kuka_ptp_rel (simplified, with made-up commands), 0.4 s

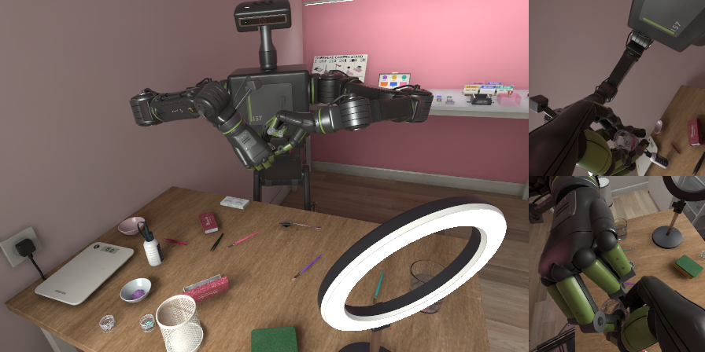R joints 96 23 -83 81 117 -78 35, 439 20 283, -67 17 -73, 65 61 -46, 3, tips 16 29 123, 18 47 123, 6 47 61, -10 44 56, -22 42 50. L joints 87 43 -78 90 -24 63 84, 452 33 326, 8 -68 -73, 52 65 -55, 19, tips 14 -31 124, 25 -68 125, 7 -62 124, -10 -43 56, -22 -42 51. Torso joints 374. Base. Camera 1202 111 621, -89 -12 -45, -10 99 -8

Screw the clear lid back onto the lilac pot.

R: PTP_REL {A1 0.02, A2 0.02, A3 0.00, A4 0.08, A5 -0.01, A6 0.02, A7 0.05}
R: GRIP(0.0)
R: SET_thumb({thumb_x -1.5, thumb_y -5.6, thumb_z 4.1})
R: SET_index({index_x -1.0, index_y 3.7, index_z 3.6})
L: PTP_REL {A1 2.63, A2 -7.97, A3 2.08, A4 -9.35, A5 -5.45, A6 18.07, A7 -17.28}
L: GRIP(4.6)
L: SET_thumb({thumb_x 1.5, thumb_y 0.6, thumb_z -0.2})
